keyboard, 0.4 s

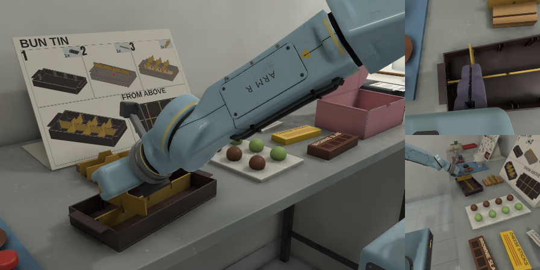R -130 298 611, -60 63 49, 62 -1 78, 2. Camera 369, 0 33 94, 100 -2 0

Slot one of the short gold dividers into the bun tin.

> d2 f8 s2 i3 j3 x2
